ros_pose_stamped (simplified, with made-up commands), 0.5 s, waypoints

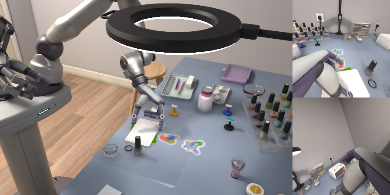R 420 -30 299, 73 50 -47, 66 -70 27, 87, tips 17 0 137, 27 103 138, 5 104 138, -11 31 88. L 508 299 38, 23 -55 -80, -88 -47 6, 54, tips 16 1 137, 27 -103 138, 5 -36 99, -11 -31 88. Camera 1043 -270 641, -59 61 -53, 72 69 0
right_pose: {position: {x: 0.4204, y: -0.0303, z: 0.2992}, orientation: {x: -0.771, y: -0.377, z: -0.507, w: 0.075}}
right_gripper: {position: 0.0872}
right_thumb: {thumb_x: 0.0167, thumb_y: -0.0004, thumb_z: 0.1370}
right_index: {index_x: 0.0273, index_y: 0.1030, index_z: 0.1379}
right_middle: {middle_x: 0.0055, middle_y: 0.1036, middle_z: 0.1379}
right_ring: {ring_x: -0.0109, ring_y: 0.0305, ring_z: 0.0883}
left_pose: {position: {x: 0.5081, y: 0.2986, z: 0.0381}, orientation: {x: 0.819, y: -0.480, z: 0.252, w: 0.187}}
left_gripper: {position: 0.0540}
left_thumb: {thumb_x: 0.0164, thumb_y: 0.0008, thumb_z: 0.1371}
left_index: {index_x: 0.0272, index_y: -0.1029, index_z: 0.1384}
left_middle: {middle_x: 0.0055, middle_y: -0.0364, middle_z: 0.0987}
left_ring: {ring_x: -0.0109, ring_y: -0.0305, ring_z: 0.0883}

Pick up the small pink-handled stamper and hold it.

right_pose: {position: {x: 0.4614, y: 0.0086, z: 0.2703}, orientation: {x: -0.726, y: -0.437, z: -0.473, w: 0.241}}
right_gripper: {position: 0.0605}
right_thumb: {thumb_x: 0.0167, thumb_y: 0.0113, thumb_z: 0.1370}
right_index: {index_x: 0.0264, index_y: 0.0921, index_z: 0.1381}
right_middle: {middle_x: 0.0055, middle_y: 0.0905, middle_z: 0.1380}
right_ring: {ring_x: -0.0109, ring_y: 0.0315, ring_z: 0.0883}
left_pose: {position: {x: 0.5765, y: 0.3141, z: 0.0473}, orientation: {x: 0.806, y: -0.463, z: 0.299, w: 0.214}}
left_gripper: {position: 0.0297}
left_thumb: {thumb_x: 0.0165, thumb_y: -0.0161, thumb_z: 0.1371}
left_index: {index_x: 0.0255, index_y: -0.0844, index_z: 0.1384}
left_middle: {middle_x: 0.0055, middle_y: -0.0368, middle_z: 0.0989}
left_ring: {ring_x: -0.0109, ring_y: -0.0302, ring_z: 0.0877}
